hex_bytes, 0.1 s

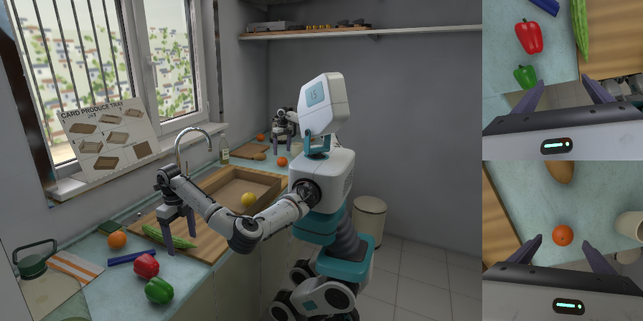R 247 652 1789, 0 100 0, 80 0 60, 104. L -222 628 830, 5 100 1, 53 -4 85, 97. Base. Camera 761, -1 37 93, 100 3 0

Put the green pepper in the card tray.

8008008008008008002F77FD6AB80F8038167E73E9800800800
